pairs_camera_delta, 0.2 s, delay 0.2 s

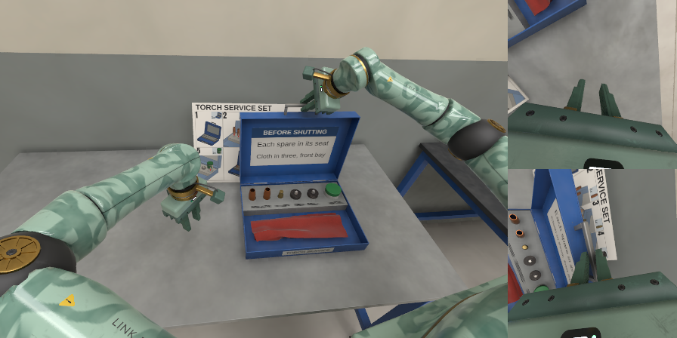R 156 -195 722, -39 13 91, -5 -99 12, 14. L -165 138 628, -5 73 68, -49 58 -65, 28. Base. Camera 688, 5 -73 -69

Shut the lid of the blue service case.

R: position x=+9 y=+73 z=-66 rotation rx=-5.7 ry=-0.2 rz=-0.5 grip=-5 | L: position x=+0 y=+0 z=+0 | base forward=+0 left=+0 turn_left=+0.0
